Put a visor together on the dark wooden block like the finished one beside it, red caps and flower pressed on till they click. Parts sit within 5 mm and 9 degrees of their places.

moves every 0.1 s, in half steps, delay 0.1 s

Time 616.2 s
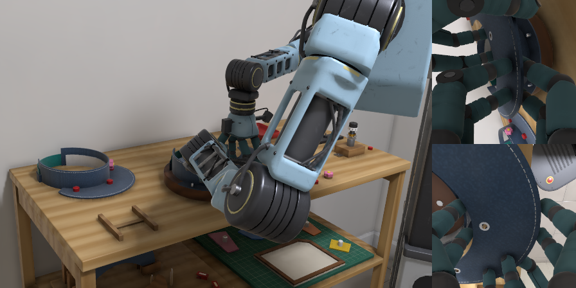C520 R520614533500600500558500418077t519453631i519546631m481545631r481453631e569550590 L506611526513547587492588454000t519512631i519501622m481502622r481513632e522575406

Rt500498500m500504500r500497500 Lt497496501m500512491r500493496
Rt500501500 Lt498492498m500513489r500490495
Lt499488496m500513489r500486494
Rm500499500 Lt501485493m500513489r500484493
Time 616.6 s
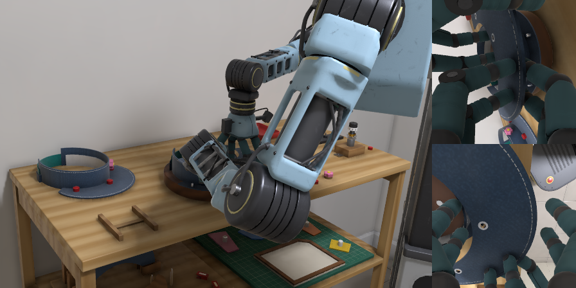C520 R520614533500600500558500418086t519448631i519551631m481552631r481449631e569550590 L506611526514547587492588454000t517514633i519504621m481504621r481515632e522575406

hold
hold
Lt502495497m500506496r500493499
R502492499 Lt502493496m500508494r500490499
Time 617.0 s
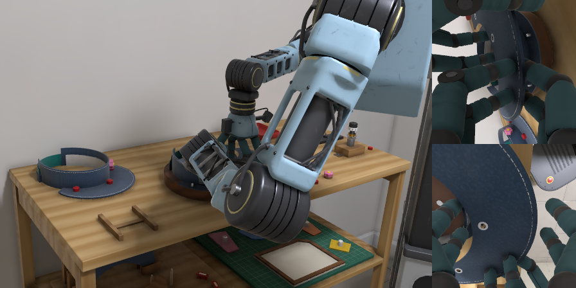C520 R520614533500600500558500418086t519449631i519551631m481551631r481449631e569550590 L506611526514547587492588454000t518513632i519504620m481504621r481515631e522575406

R502480499 Lt502491495m500511492
R502464499 Lt501487494m500513490r500489498
R502448499 Lt501484493m500513489r500486496
R502444499 Lt500481493m500513489r500483494
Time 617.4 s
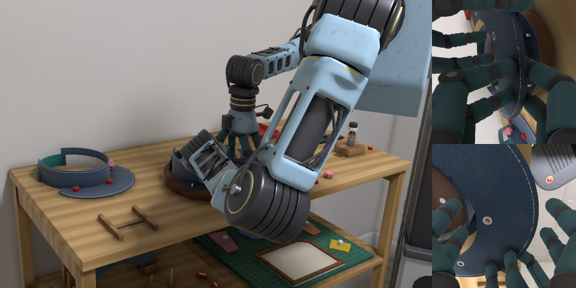C520 R520611533500600500558500418086t519449631i519551631m481551631r481449631e569549591 L506611526514547587492588454000t519515631i519504620m481505621r481515633e522575406

R503450498
R502464499
Lt498496499m500505496r500494496
R502490499 Lt498494498m500507494r500493496
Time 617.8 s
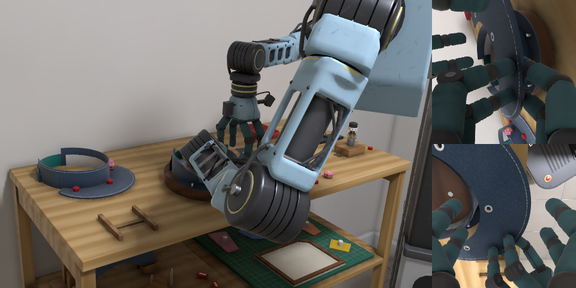C520 R520603533500600500558500418086t519449631i519551631m481551631r481449631e568547592 L506611526514547587492588454000t519513632i519503620m481505621r481515633e522575406

Lt498492497m500510492r500492496
Lt499488496m500512491r500488495
Lt500485494m500512491r500484494
Lt501482492m500512490r500483493
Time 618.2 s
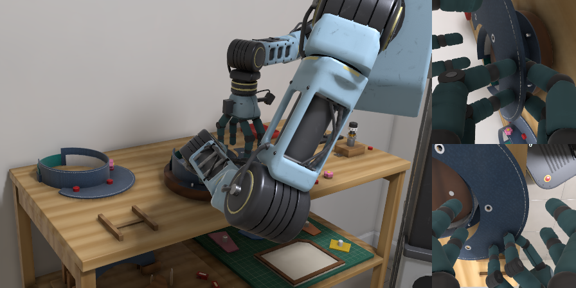C520 R520603533500600500558500418086t519449631i519551631m481551631r481449631e568546592 L506611526514547587492588454000t518514632i519504620m481505620r481516632e522575406

R500490500500504500500t500512500i500487500m500487500r500511500 L502506499503502501500
R501472504501514502500 L501520502504504499500
R497464514501532502500t500512500i500487500m500487500r500511500 L501536504507506500500t501495498m500504498r500492498
R494470528502558503500t500512500i500488500m500488500r500511500 L499548506508506502500t501493498m500506497r500488497
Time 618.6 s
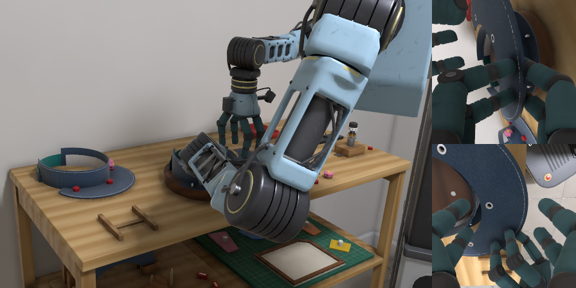C520 R520601533500600500554500416067t519459631i519542631m481541631r481457631e568546592 L506613527515546588491589455000t518514632i519504620m481505620r481515632e522575406

R494482538503578505500t500512500i500488500m500488500r500511500 L498552508508504502500t501491496m500508495r500486496
R492492546504592507500t500512500i500488500m500488500r500511500 L497550509t501487495m500511493r500485495
R491496549503598508500t500511500i500488500m500488500r500512500 L497546507503502501500t500484493m500512492r500483493
R491498549503602508500t500505500i500495500m500495500r500511500 L497538507t500481492m500512491
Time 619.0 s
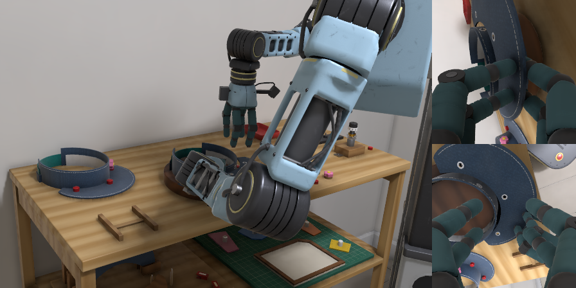C520 R518598539498600502517503401041t519472631i519529631m481529631r481468631e571545594 L505621528517542589490591459000t519514632i519504620m481505621r481515633e523576410

R490498550501602509500t500504500i500495500m500495500r500506500 L498530504
R491498549501602509500i500498500m500499500r500502499e527488511
R490498550499602510500t500506498i500491498m500491498r500507497 Lt499497499m500504497r500495498
R491498549500602512500t500501500i500499500m500499500r500502500 Lt499495498m500506495r500491496
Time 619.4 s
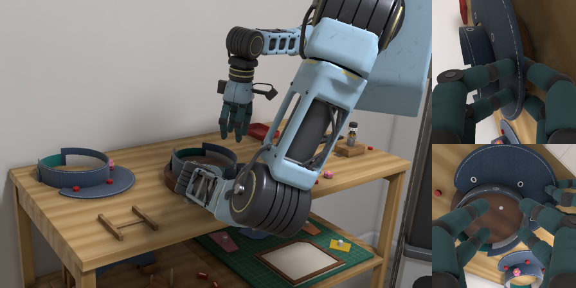C520 R516598547495600505462503408030t519477631i519523631m481523631r481476631e575544595 L505625529517542589490591459000t519513632i519503620m481505621r481515633e524578413

R491496549499602513500t500505499i500493498m500493498r500509498 Lt499493497m500508493r500489495
R491496549499602513500t500498501i500502501m500502501r500499501 Lt499488496m500510491r500486494
R491496549497602514500 Lt500485494m500512490r500483493
R490498550495602515500 Lt500482493
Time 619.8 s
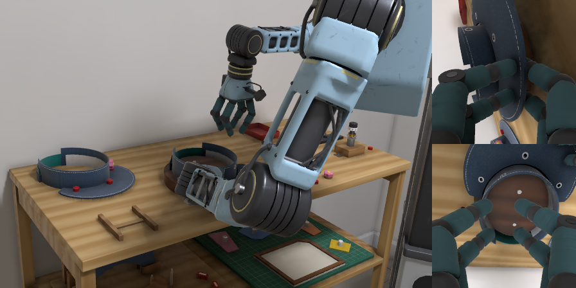C520 R515597555492599507419498441023t519480631i519519630m481519630r481481630e580542597 L505626529517542589490591459000t518515632i519505619m481505620r481515632e524577413

R491498549495600515500
R491498549495600515500
R491498549494600516500
R490498550494602516500 Lt501496499m500503499r500494499
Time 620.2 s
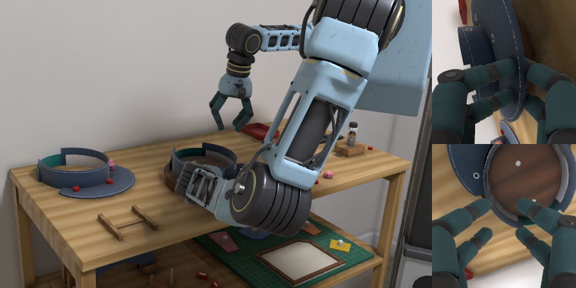C520 R513597563489599510401490492027t519478631i519521631m481521631r481478631e584541598 L505626529517542589490591459000t518514632i519504620m481505620r481515632e524577413

R490498550492602517500 Lt501494498m500506498r500491498
R491496549492600517500 Lt501492496m500508496r500487496
R490496547491600520500 Lt501488495m500511494r500484494
R490496547491600520500 Lt500485493m500512492r500483493
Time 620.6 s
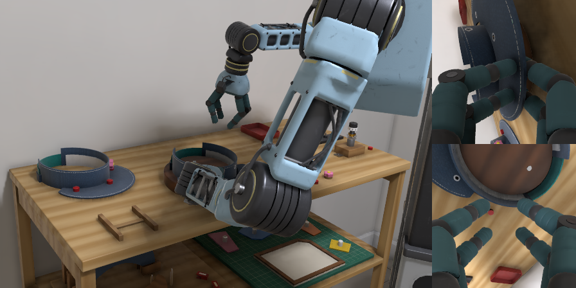C520 R511597571487598512413482546027t519478631i519522631m481521631r481478631e587540598 L505626529517542589490591459000t519515632i519505620m481505621r481515633e524577413

R491498549490600521500e514490503 Lt500482492m500513490
R491498549490600521500e515490505
R491498549488600522500
R490498547488598522500
